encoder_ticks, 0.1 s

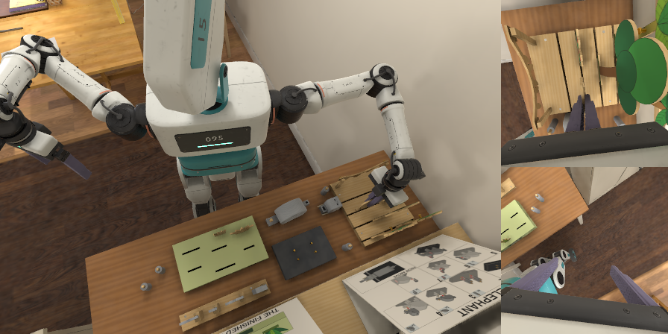R joints 70 138 -37 132 -51 107 -144, 130 -439 320, 0 0 -100, -48 -88 0, 128. L joints 80 103 -91 108 -92 77 -72, 307 545 85, 5 1 -100, 98 22 5, 5. Torso joints 384. Base. Camera 543 21 1008, -44 9 -90, 16 99 3
2849,3613,1629,3546,1464,3269,408,128,2962,3224,1016,3280,1001,2924,1225,5,384,0,0,2048

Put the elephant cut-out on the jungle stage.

2850,3613,1626,3548,1462,3268,408,128,3039,3235,1057,3297,1022,3040,1229,1,385,0,0,2048
